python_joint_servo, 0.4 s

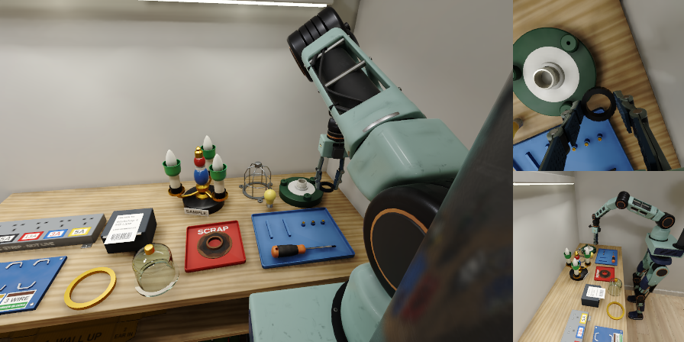R joints -5 66 -40 76 46 55 -36, 604 -183 95, 1 0 -100, -15 -99 0, 53. Torso joints 454. Base. Camera -87 187 580, 85 -13 -51, -14 -99 2
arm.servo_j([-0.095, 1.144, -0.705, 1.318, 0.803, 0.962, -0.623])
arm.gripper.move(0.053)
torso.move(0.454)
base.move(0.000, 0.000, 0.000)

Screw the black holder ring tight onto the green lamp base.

arm.servo_j([-0.050, 1.120, -0.576, 1.246, 0.646, 0.954, -1.145])
arm.gripper.move(0.048)
torso.move(0.453)
